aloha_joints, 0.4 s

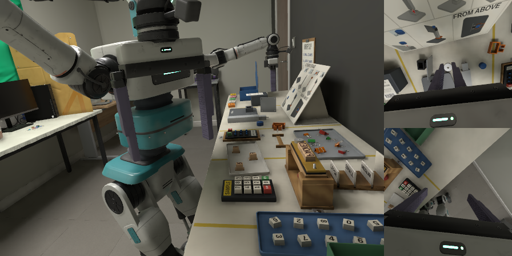R joints -19 126 29 112 -57 82 -117, 385 -331 240, 0 -1 -100, -48 -88 1, 128. L joints 105 98 -90 69 83 -103 -12, 272 715 155, 0 0 -100, 31 -95 0, 24. Torso joints 330. Base. Camera 639 -630 378, -55 78 -29, 83 54 -12
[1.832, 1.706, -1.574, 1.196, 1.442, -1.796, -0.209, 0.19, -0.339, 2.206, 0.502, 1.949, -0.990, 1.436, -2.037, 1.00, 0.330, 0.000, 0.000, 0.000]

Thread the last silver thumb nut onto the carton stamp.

[1.831, 1.705, -1.574, 1.196, 1.442, -1.795, -0.208, 0.10, -0.343, 2.206, 0.502, 1.946, -0.990, 1.435, -2.039, 1.00, 0.330, 0.004, 0.000, -0.051]
